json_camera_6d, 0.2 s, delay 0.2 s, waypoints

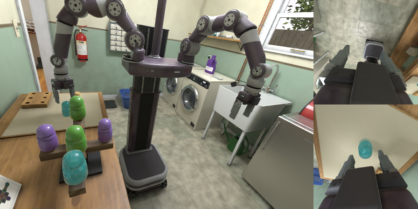R -533 -32 842, -15 88 45, -58 29 -76, 72. L 417 52 726, -15 88 45, -91 6 -42, 94. Base. Camera 1351, 15 -88 -45
{"right": {"position": [-0.533, -0.032, 0.842], "rotation": [0.802, 0.373, -0.467, -0.579, 0.291, -0.762], "gripper": 0.072}, "left": {"position": [0.417, 0.052, 0.726], "rotation": [0.395, 0.473, -0.787, -0.906, 0.062, -0.418], "gripper": 0.094}, "base": [0.000, 0.000, 0.000]}

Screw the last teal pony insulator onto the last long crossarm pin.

{"right": {"position": [-0.534, -0.021, 0.848], "rotation": [0.800, 0.374, -0.470, -0.582, 0.290, -0.760], "gripper": 0.072}, "left": {"position": [0.418, 0.052, 0.726], "rotation": [0.395, 0.473, -0.787, -0.906, 0.061, -0.418], "gripper": 0.094}, "base": [-0.001, 0.001, 0.000]}
